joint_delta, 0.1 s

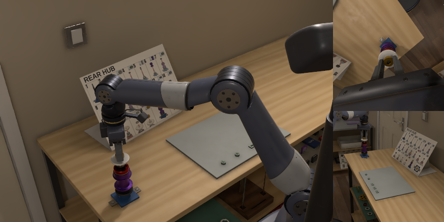R joints -35 41 52 0 87 152, 509 317 183, -1 0 -100, -89 46 1, 27. Torso joints 426. Base. Camera -347 741 938, 69 -49 -54, -60 -80 -4

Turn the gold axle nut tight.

R500501499500501505511 B500500500
